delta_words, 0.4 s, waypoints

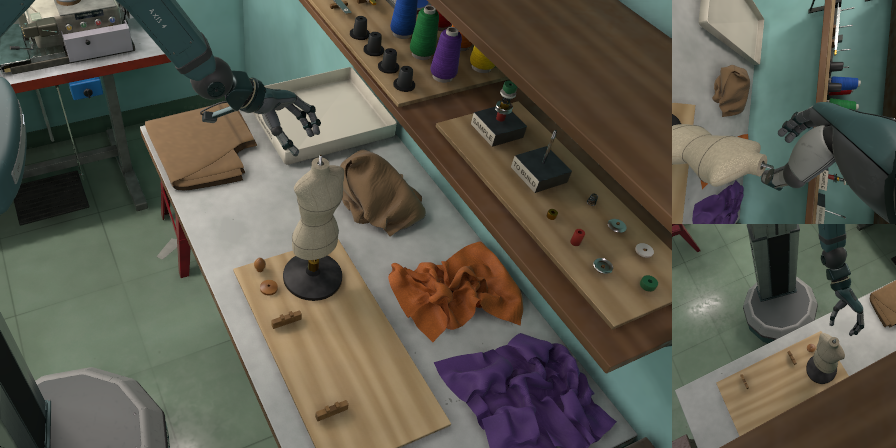R -7 896 1060, 59 74 -32, 48 0 88, 57, tips 15 11 124, 24 82 126, 7 83 125. Camera 1317, 5 73 68, 100 -7 0

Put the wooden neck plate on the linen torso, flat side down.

R right 0 tipaway 0 open 5t500484500i494517500m498466470
